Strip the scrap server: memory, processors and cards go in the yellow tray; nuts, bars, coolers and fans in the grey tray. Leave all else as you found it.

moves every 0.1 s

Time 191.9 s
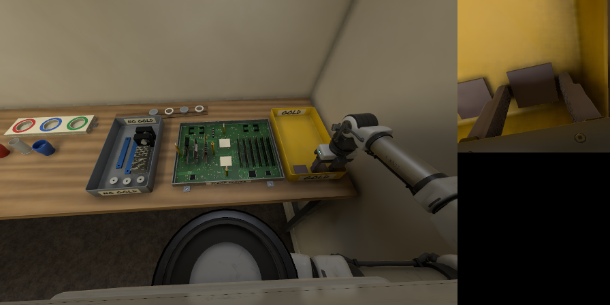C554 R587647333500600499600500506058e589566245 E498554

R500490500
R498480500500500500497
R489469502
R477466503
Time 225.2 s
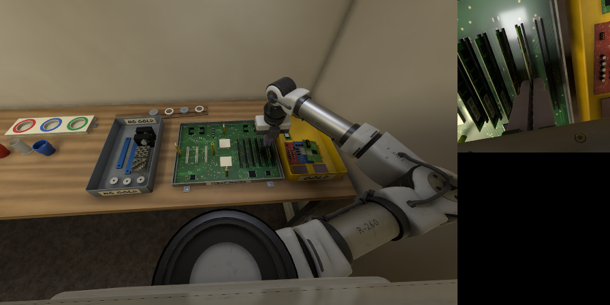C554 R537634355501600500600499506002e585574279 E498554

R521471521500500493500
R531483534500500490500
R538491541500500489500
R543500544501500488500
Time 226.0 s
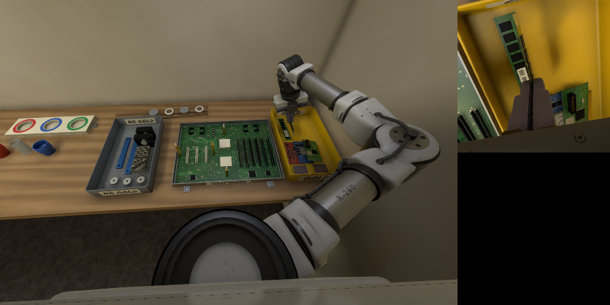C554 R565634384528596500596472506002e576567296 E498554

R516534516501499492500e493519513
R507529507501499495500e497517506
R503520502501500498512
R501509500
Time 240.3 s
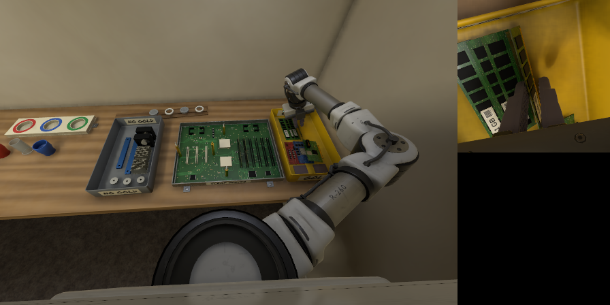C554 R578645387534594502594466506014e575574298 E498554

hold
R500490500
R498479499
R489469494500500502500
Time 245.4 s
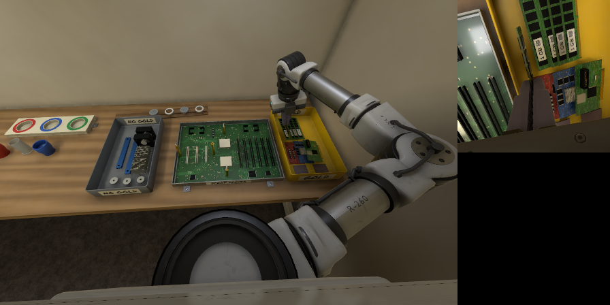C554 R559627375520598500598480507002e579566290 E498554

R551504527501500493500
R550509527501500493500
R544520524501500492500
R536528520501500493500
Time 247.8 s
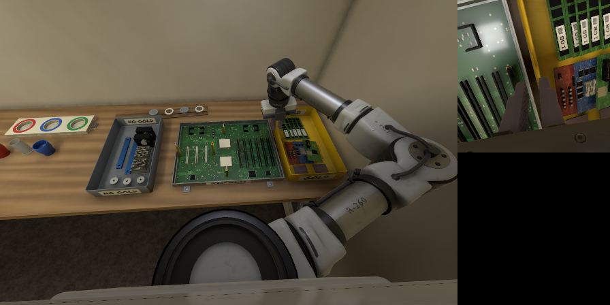C554 R545630369516599501598484507014e580568289 E498554

R444501473499500508500
R444501473499500508500
R445502473499500508500
R448503475499500508500e498512505
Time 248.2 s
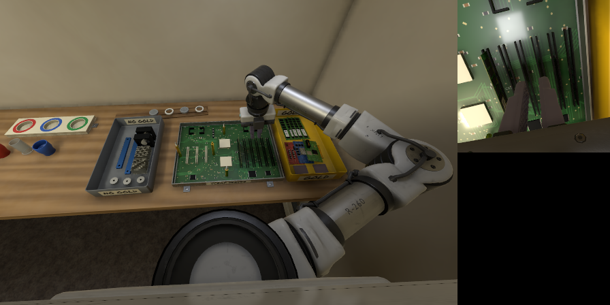C554 R523630358506600501600494507014e580570290 E498554

R453505477499500507500e497514507
R468509484499500505500
R482510492
R494509497
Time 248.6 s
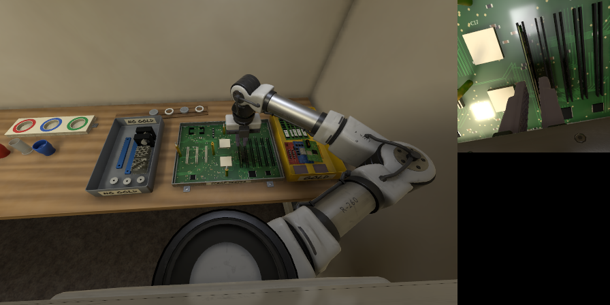C554 R511633352500600500600500507014e579575292 E498554

hold
hold
hold
R500507500
R500515500
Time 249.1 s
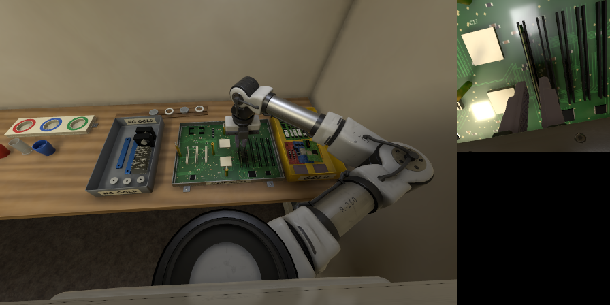C554 R511635352500600500600500507014e579576292 E498554

R500520500
R500519500
R500515500
R500510500
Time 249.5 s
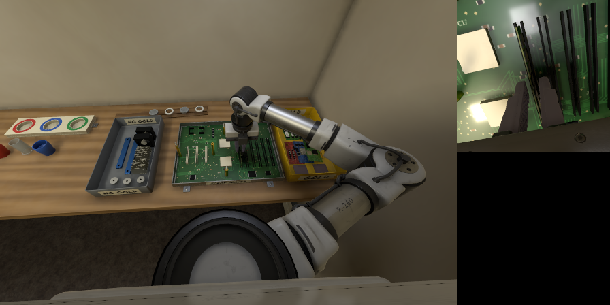C554 R511642352500600500600500507014e579579292 E498554

hold
R500501500
R500500500
R500500500500500500486
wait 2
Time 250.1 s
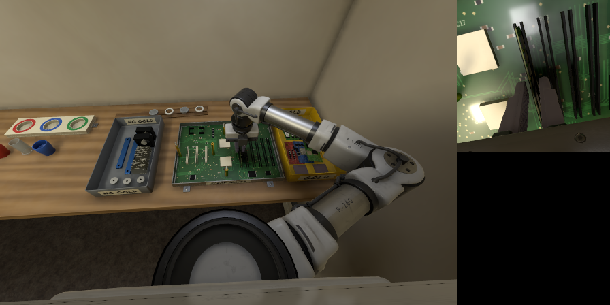C554 R511643352500600500600500507013e579580292 E498554

hold
hold
hold
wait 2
R501493500
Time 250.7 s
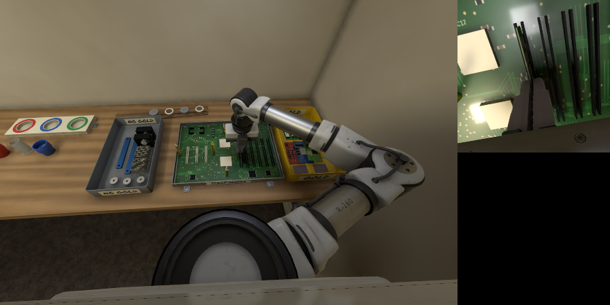C554 R511643352500600500600500507002e579580292 E498554

R501486500
R501476500
R505466502
R517465507501500497500
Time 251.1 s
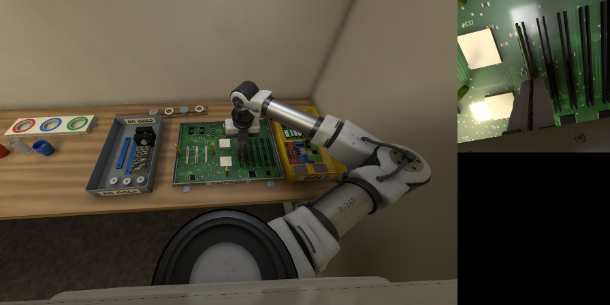C554 R511636353500600500600500507002e579576292 E498554

R530475515500500495500
R543483521500500494500
R552490524500500494500
R556496526501500494500
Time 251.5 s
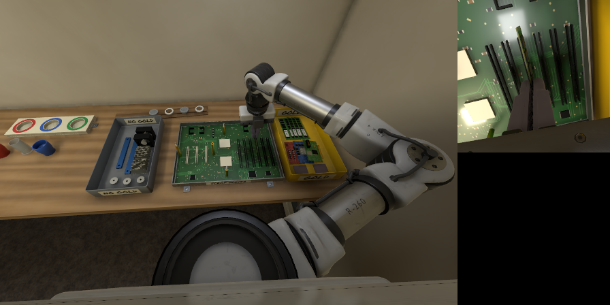C554 R527628360507600500599493507002e580569290 E498554

R557499527501500493500e501497497
R557499526501500492500
R557498526501500493500
R556497527501500493500
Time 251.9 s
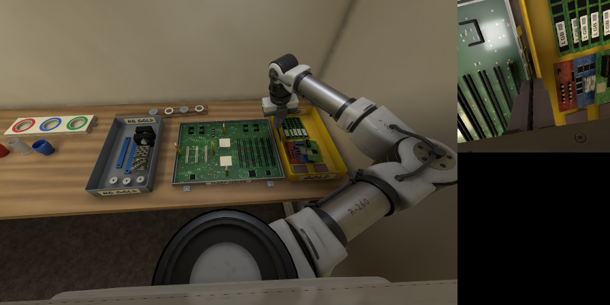C554 R550627370516599500598484507002e580567289 E498554

R556499527501500493500
R556502527501500493500
R556506526501500493500
R552515525501500493500
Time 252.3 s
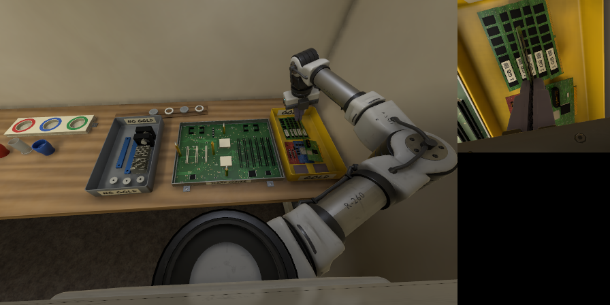C554 R573628381525597501597475507002e578566292 E498554

R546525522501500493500
R532533516501500493500
R519535510501500494500
R507528505
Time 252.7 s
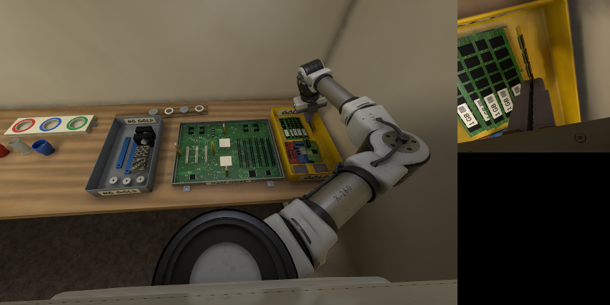C554 R587639387533594501594467506002e576571297 E498554

R502519501501500499512
R499509500
R500503500500500500500
hold
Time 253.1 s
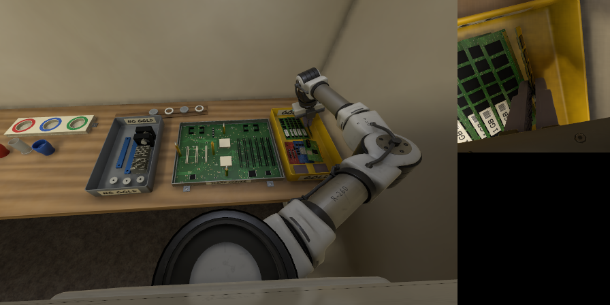C554 R587644388534594502594466506013e576574297 E498554

R499500500
hold
hold
hold
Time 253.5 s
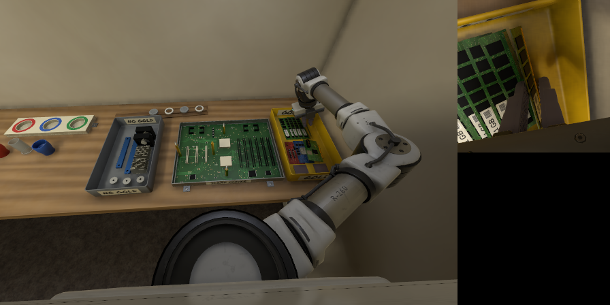C554 R587644387534594501594466506014e575574297 E498554

R500491500
R500481500
R499467500500500501500
R498459499500500503506
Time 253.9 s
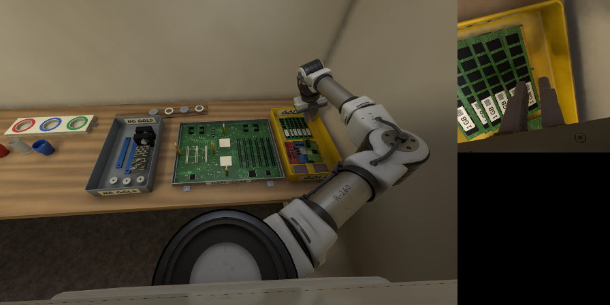C554 R587635388533594502594467506014e576570297 E498554

R493455495500500504500
R487456489500500504517
R478460482499500504500
R471463477499500505515e508486481
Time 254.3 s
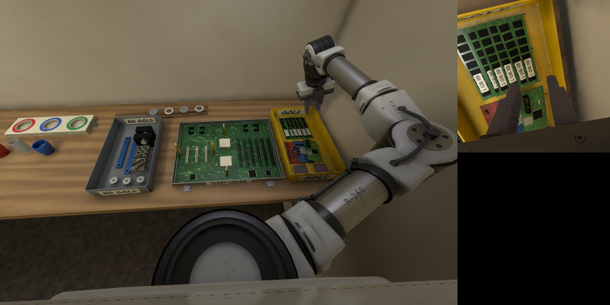C554 R581618383528596501596472506038e577562293 E498554

R466468472499500506500e509488479
R463472469499500506512
R460477466499500505500
R458480466499500505511
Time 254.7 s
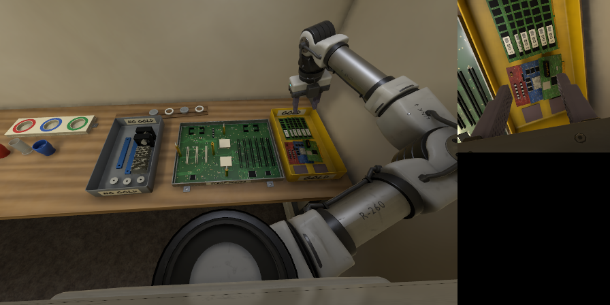C554 R566607370521598501598479506061e580557284 E498554

R458483465499500506500
R457485465499500506511
R457486464499500506500e503487482
R456488464499500506511e500480482
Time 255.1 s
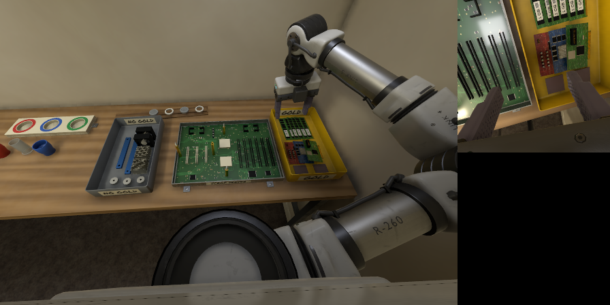C554 R549601356514599501599486507083e582553277 E498554

R456489464499501506500e500482483
R456491463499500506511
R456491464499500506500
R456492464499500506509
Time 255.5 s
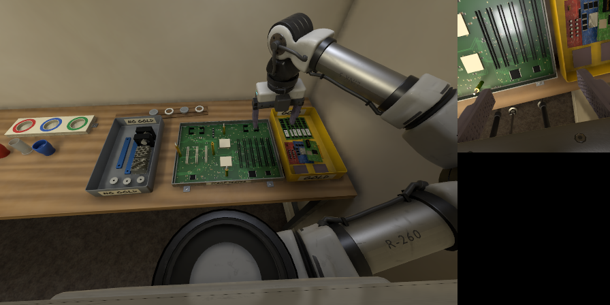C554 R532596342506600501600494507105e583548271 E498554

R459493467499500506500
R464495471499500505503
R474496479499501504500
R483498486
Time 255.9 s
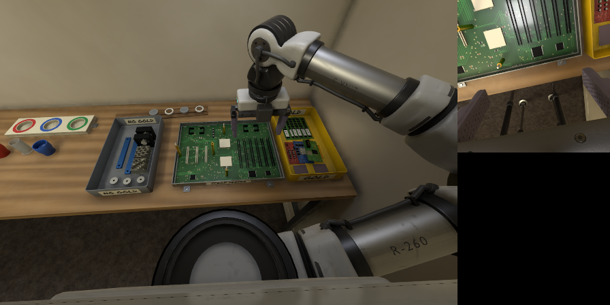C554 R519594331501600500600499506110e582546269 E498554

R492499494
R497500498500500501500
hold
hold
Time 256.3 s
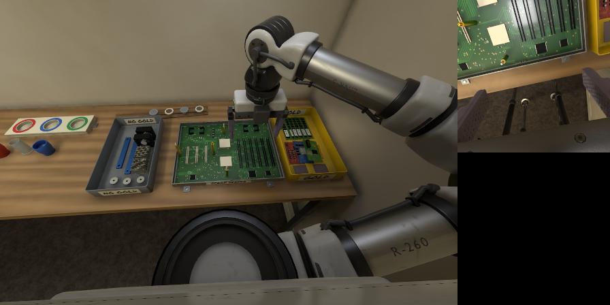C554 R517594330500600500600500506110e582546268 E498554

hold
hold
hold
hold
